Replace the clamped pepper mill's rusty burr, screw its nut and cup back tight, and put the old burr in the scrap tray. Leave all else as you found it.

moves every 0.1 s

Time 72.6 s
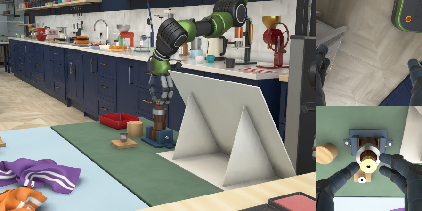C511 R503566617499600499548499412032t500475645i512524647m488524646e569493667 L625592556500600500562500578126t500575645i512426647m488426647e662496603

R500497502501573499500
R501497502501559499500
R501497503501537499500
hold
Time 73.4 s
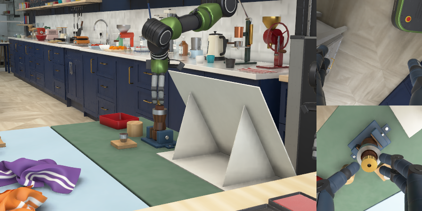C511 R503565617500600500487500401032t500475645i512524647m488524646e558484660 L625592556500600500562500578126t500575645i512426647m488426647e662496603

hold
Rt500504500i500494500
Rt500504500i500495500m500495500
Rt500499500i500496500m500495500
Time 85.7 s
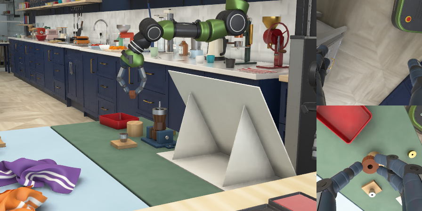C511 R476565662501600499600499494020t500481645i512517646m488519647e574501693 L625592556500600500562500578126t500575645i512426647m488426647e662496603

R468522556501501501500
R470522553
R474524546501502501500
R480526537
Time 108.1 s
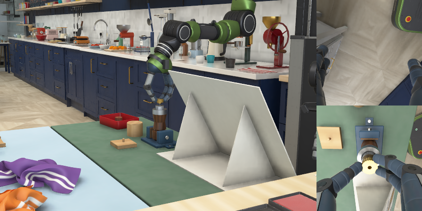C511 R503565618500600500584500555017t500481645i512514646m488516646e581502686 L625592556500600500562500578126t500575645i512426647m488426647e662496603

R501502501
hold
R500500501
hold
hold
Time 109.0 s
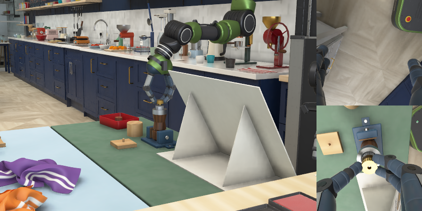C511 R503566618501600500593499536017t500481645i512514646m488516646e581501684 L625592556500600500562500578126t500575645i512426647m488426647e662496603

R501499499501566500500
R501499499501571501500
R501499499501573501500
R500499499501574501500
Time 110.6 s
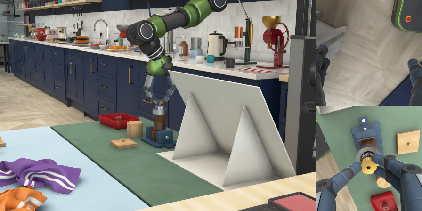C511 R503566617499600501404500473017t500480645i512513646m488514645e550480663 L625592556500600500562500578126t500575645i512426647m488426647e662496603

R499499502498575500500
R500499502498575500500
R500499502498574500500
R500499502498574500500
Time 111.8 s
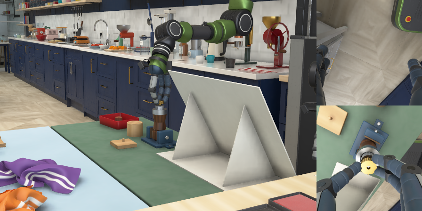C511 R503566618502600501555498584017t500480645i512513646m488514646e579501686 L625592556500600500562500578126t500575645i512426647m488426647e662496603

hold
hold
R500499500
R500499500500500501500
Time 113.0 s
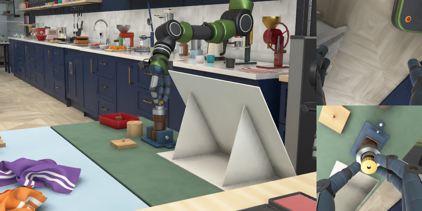C511 R503566618500600501537499593024t500477645i512517646m488518646e579501686 L625592556500600500562500578126t500575645i512426647m488426647e662496603

R500500500500433500500i500508500m500505500
R499499499499428500500i500507500m500504500
R499499499499427499500t500501500
R500498500499426499500m500502500
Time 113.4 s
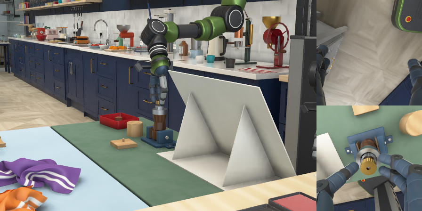C511 R502566617499600501459499591032t500474645i512524646m488523646e569497682 L625592556500600500562500578126t500575645i512426647m488426647e662496603

R501498500499426499500
R502498500500426499500
R502498500501427499500
R502498501501427499500
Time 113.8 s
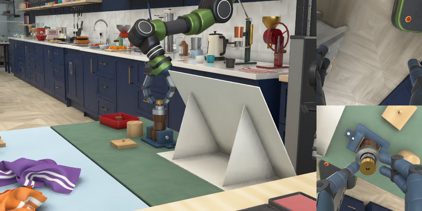C511 R502566617499600500405499532032t500475645i512524646m488524646e556489673 L625592556500600500562500578126t500575645i512426647m488426647e662496603

R502498501501427499500
R502499501501427499500
R502498501501427499500
R502498501501427500500
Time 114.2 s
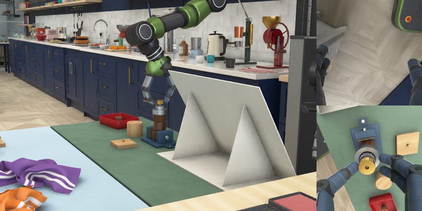C511 R502567617500600499412499453032t500475645i512524646m488524646e549479662 L625592556500600500562500578126t500575645i512426647m488426647e662497603

R503498501501426500500
R502499501501426501500
R502499501501427501500
R502499501501427501500
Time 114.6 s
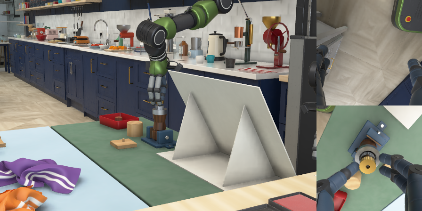C511 R502567617501600499475499403032t500475645i512524646m488524646e554480658 L625592556500600500562500578126t500575645i512426647m488426647e662497603

R502499502501427502500
R501499502501426502500
R501499502501426502500
R501499502500426502500
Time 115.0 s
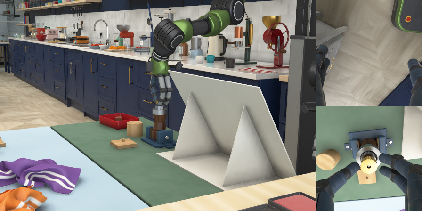C511 R503567617501600500554499416032t500475645i512524646m488524646e566490665 L625592556500600500562500578126t500575645i512426647m488426647e662497603

R501499502500427501500
R501499502500427501500
R500499501499427502500
R500500501499427502500
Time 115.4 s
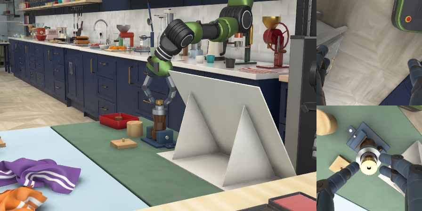C511 R503567617502600501596498473032t500475645i512524646m488524646e576498676 L625592556500600500562500578126t500575645i512426647m488426647e662496603

R500499501498429502500
R500499500498433501500
R499498500498449502500
R498498500
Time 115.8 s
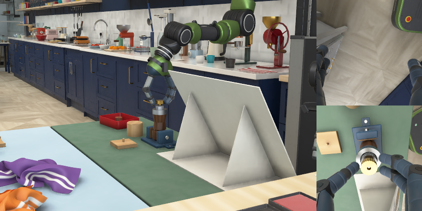C511 R503567617500600501587499550032t500475645i512524646m488524646e580501684 L625592557500600500562500578126t500575645i512426647m488426647e662496603

R499498500498488501500
hold
R501499500499499500500
hold
hold
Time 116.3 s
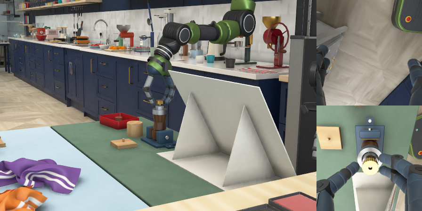C511 R502567617500600500583500555032t500475645i512524646m488524646e581502685 L625592556500600500562500578126t500575645i512426647m488426647e662496603

Rt500504500i500495500m500496500
hold
Rt500504500i500495500
Rt500504500i500495500m500496500
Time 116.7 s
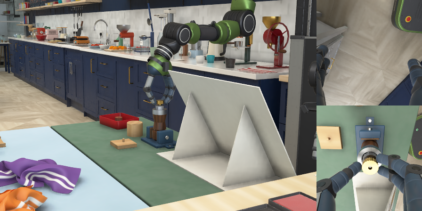C511 R503567617500600500583500555023t500479645i512519646m488520646e581502685 L625592556500600500562500578126t500575645i512426647m488426647e662496603

Rt500504500i500495500
Rt500504500i500495500m500496500
Rt500499500i500500499m500499500
Rt500504498i500496498m500497499
Rt500511496i500491497m500493498
Rt500517493i500487495m500489496
R501499501500503500500t500515494i500488496
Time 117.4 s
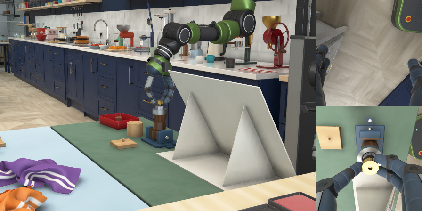C511 R502567617500600500583500555018t500482645i512517646m488518646e581502685 L625592556500600500562500578126t500575645i512426647m488426647e662496603

R501499501500513500500i500488496m500489496
R502499501500527500500
R502499501500544500500
R502499501500558500500
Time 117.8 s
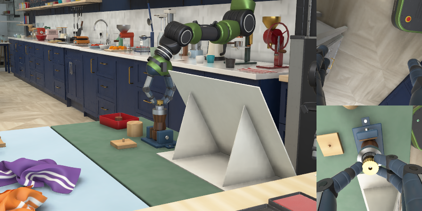C511 R502567617500600500594500534017t500482644i512516646m488517646e581501684 L625592557500600500562500578126t500575645i512426647m488426647e662496603

R501499500500567500500
R501499500500572501500
R501499500501574501500
R501499499501575501500
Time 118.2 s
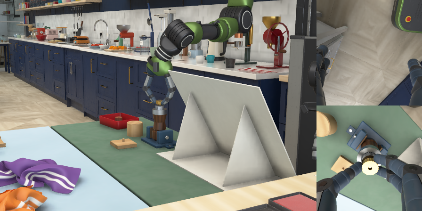C511 R503567618501600499591499459017t500482644i512516646m488517646e575498675 L625592557500600500562500578126t500575645i512426647m488426647e662496603

R500499499501574500500
R500499499501574500500
R500499499501574500500
R499499500501574500500
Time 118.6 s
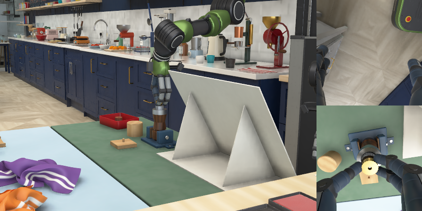C511 R503567618500600499531499405017t500482645i512516646m488516645e565489664 L625592557500600500562500578126t500575645i512426647m488426647e662496603

R499498500501574499500
R499498500500574499500
R499498500500574499500
R499499500500575499500m500492497
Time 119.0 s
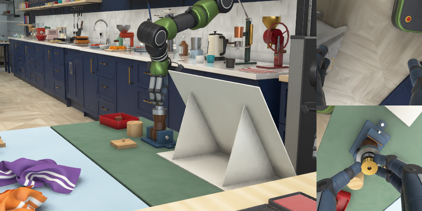C511 R503567617499600500451499413017t500481645i512515646m488515645e553479658 L625592556500600500562500578126t500575645i512426647m488426647e662496603

R499499501500575499500
R499498501499575499500
R499499501499574499500
R499499501499574499500
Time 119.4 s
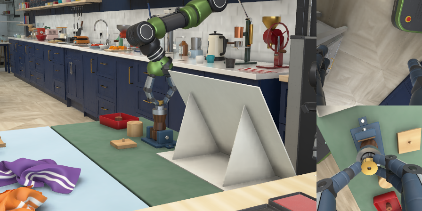C511 R503567617499600501403499477017t500481645i512515646m488515645e550480663 L625592556500600500562500578126t500575645i512426647m488426647e662496603

R499499501499574500500
R499499501499575500500
R499499502499575500500
R500499502498575500500
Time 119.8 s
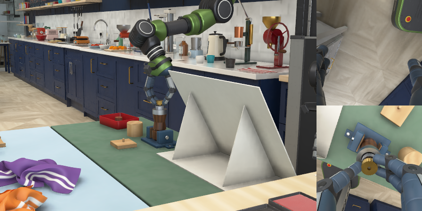C511 R503567617500600502417499556017t500481645i512514646m488515645e558490674 L625592556500600500562500578126t500575645i512426647m488426647e662496603

R500499502498574500500
R500499502498574501500
R500499502499574501500
R500499502499574501500t500516494i500491497
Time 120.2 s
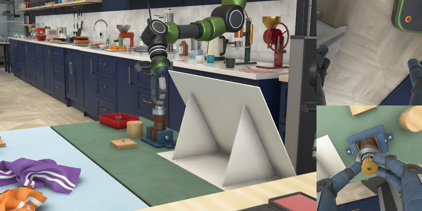C511 R503567617501600501486499599017t500481645i512514646m488516645e571498683 L625592556500600500562500578126t500575645i512426647m488426647e662496603

R501499501499571501500
R501499501499567502500
R500499501498549502500
R500499500498529502500
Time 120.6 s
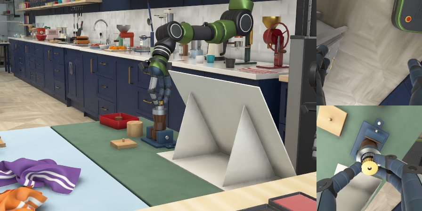C511 R503567617501600501551498586017t500481645i512515646m488516645e579501686 L625592556500600500562500578126t500575645i512426647m488426647e662496603

hold
Rt500513496i500492497m500492498
hold
Ri500491497
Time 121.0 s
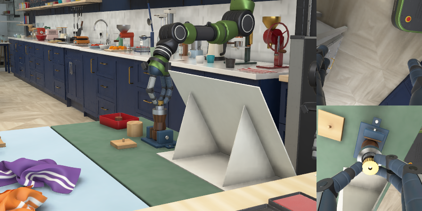C511 R502567617500600499565500576017t500482645i512516646m488517646e580502686 L625592557500600500562500578126t500575645i512426647m488426647e662496603

R501499501500499500500t500508497i500494498m500495498
R501499502500497500500t500501500i500499500m500499500
R501499502500492500500t500498500i500501500m500501500
R501499501500483500500t500498500i500502500m500502500
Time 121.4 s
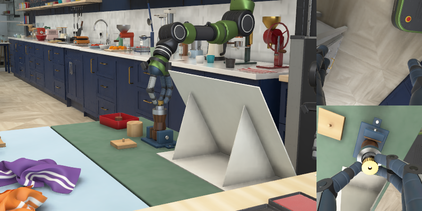C511 R503567617500600500561500579021t500480645i512517647m488518646e580502686 L625592556500600500562500578126t500575645i512426647m488426647e662496603

R501500501500470500500t500497500i500503500m500504500
R501500501500454500500t500497500i500504500m500504500
R501499501500441500500
R500498500500433500500t500498499
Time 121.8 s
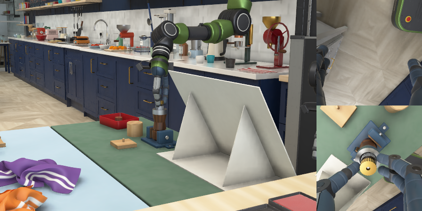C511 R503567618500600501515499599028t500477645i512521647m488522646e576501685 L625592557500600500562500578126t500575645i512426647m488426647e662496603

R499498499499428500500
R499498499499427500500
R500498500499426499500t500501500i500502500
R501498500500427499500t500500501m500501500
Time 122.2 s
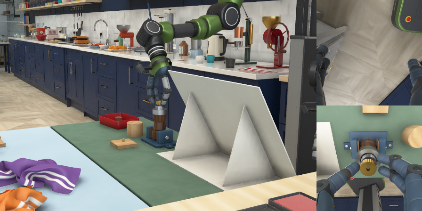C511 R502567617499600501446499584029t500476644i512522647m488522646e565495679 L625592556500600500562500578126t500575645i512426647m488426647e662496603

R501498500500427499500i500502500
R501498500500427499500m500501500
R502498501501427499500
R502498501501427499500
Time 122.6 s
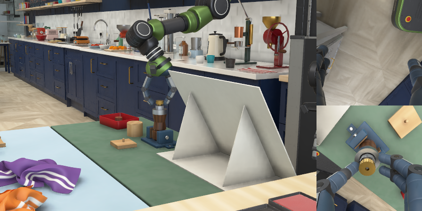C511 R502567617499600499402499518031t500475645i512523647m488523646e553485669 L625592556500600500562500578126t500575645i512426647m488426647e662496603

R502497501501427499500
R502497501501427500500
R502497501501426500500
R503498501501426500500
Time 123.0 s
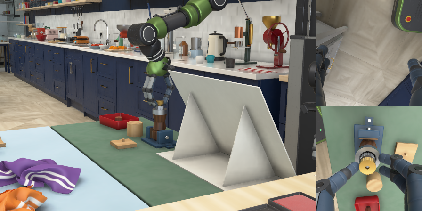C511 R502567617500600499426499432031t500475645i512524647m488523646e549478660 L625592556500600500562500578126t500575645i512426647m488426647e662497603

R502498501501426500500
R502499501501427501500
R502498501501427501500
R502499501501427502500t500499500
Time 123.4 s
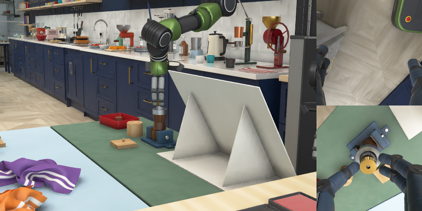C511 R503567617501600499500499400031t500475645i512524647m488523646e558483659 L625592556500600500562500578126t500575645i512426647m488426647e662497603

R501498502501427502500
R501499502500426502500
R501499502500426501500m500501500
R501499501500426501500
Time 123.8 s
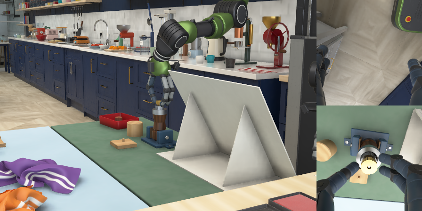C511 R503567617501600500566499425032t500475646i512524647m488524646e570493668 L625592556500600500562500578126t500575645i512426647m488426647e662497603

R500499501499427501500
R500499501499427502500
R500499501498428502500
R500498501498430502500
